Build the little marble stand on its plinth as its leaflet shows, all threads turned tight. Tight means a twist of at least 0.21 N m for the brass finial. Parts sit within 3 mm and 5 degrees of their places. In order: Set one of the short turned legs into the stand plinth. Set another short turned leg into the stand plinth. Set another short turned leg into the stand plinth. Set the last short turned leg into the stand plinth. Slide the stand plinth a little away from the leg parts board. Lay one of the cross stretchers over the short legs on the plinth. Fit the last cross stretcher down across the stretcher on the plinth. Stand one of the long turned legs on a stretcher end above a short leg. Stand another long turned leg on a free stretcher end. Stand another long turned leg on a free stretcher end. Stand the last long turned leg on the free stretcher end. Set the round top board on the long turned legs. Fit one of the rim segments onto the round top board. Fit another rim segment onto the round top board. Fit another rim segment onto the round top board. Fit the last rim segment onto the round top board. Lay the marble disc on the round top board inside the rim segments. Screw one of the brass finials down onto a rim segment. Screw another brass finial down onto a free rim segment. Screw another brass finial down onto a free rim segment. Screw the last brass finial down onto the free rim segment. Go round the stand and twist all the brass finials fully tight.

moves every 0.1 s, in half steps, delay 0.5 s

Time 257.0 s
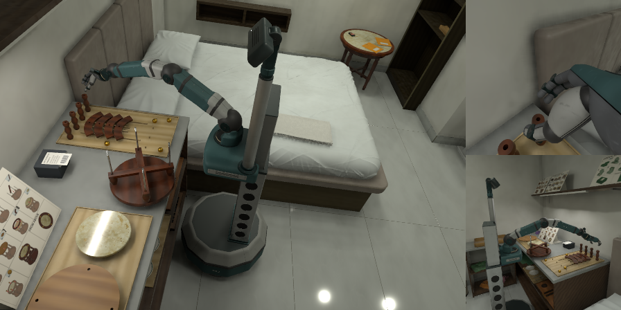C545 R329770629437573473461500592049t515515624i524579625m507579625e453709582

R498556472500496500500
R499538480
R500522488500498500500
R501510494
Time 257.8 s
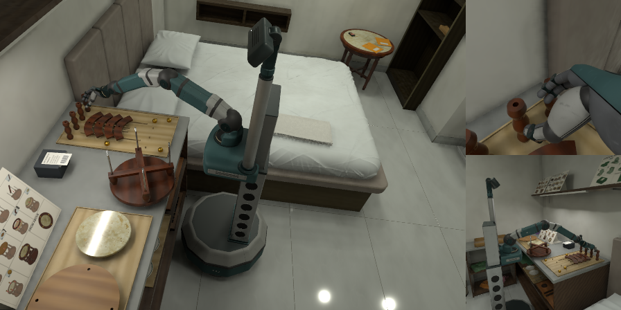C545 R329791619439573470457500590049t515515624i524579625m507579625e449715580

R491510495
R483520492500498500500
R476528489
R476534485500496500500
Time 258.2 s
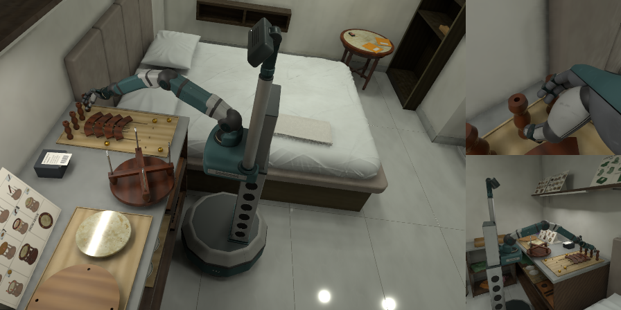C545 R329792618439573470456500590049t515515624i524579625m507579625e449715580

R476532487
R481522491
R487514494
hold
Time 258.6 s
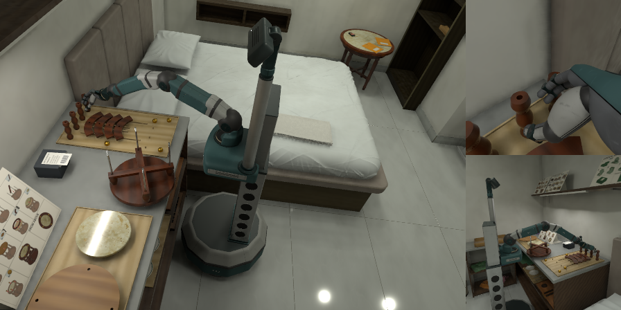C545 R327795617439573470455500589049t515515624i524579625m507579625e447720580

hold
R500500500
hold
Rt500506500i500495500m500495500
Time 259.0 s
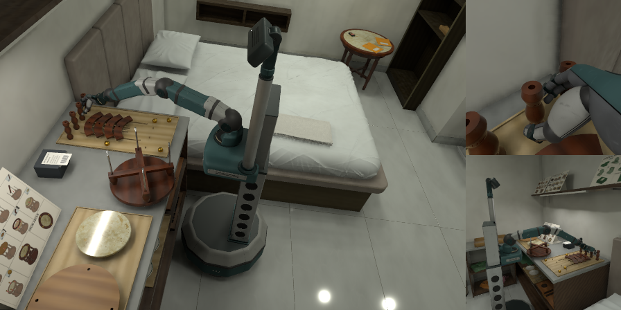C545 R322800615440573468454500589049t515515624i524579625m507579625e445728579

hold
Rm500495500
Rt500504500i500496500m500495500
Rt500503500i500496500m500495500
Rt500503500i500496500m500495500
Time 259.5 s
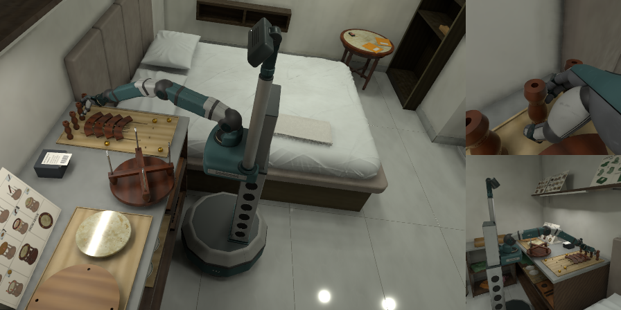C545 R322801614440573468454500589048t515515624i524578625m507578625e445728579

Rt500504500i500496500m500495500
Rt500504500i500496500m500495500
Rt500504500i500496500m500495500
Rt500501500i499500500m500499500
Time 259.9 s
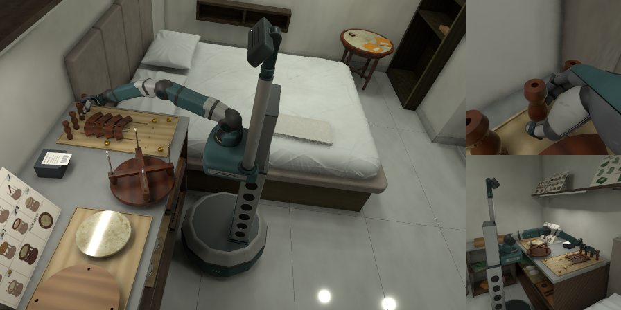C545 R322801614440573468454500589035t515521624i524572625m506571625e445728579

Rt500506499i500499500m500498499
Rt501510498i499497499m500497498
R500500500500500500500t501511498m500496498
Rt501511498i499494499m500494498
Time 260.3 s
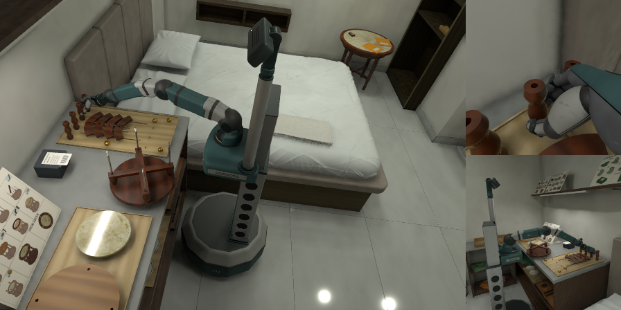C545 R322801614440573468454500589030t515523624i524569625m507567625e445728579

hold
Rt500510498
hold
R500494500
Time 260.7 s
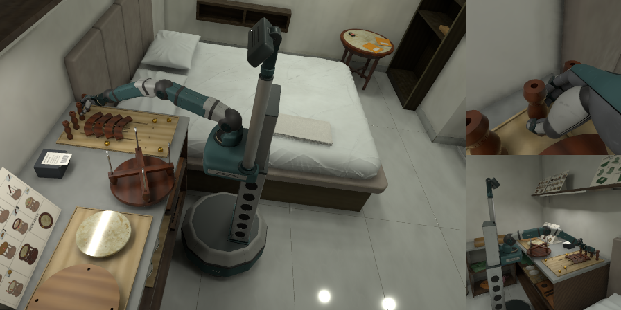C545 R322801614440573468454500589028t515525624i524569625m507567625e445728579

R500486500
R502468500
R502446498
R512430486500498500500
R532424465500496500500
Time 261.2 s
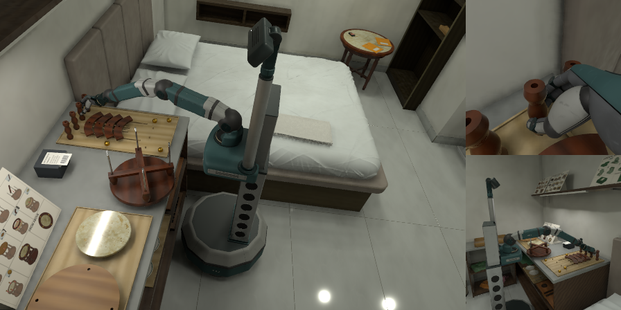C545 R322801614440573468454500589027t515525624i523568625m507567625e445728579

R549430447500494500500
R563444431500494500500
R568460424500492498500
R570464422500492498500
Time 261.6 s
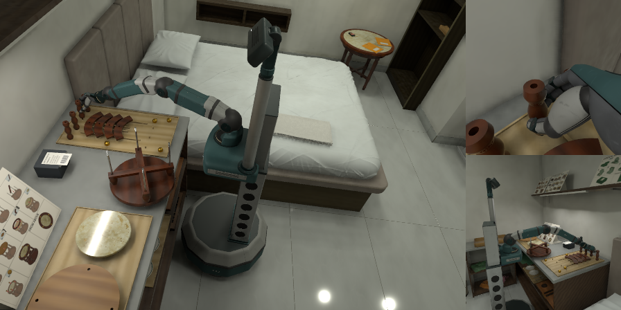C545 R322793614439573468454500589027t515525624i523568625m507567625e446720578

R570462420500492498500
R572462420500490498500
R570462418500490498500
R570464418500490498500
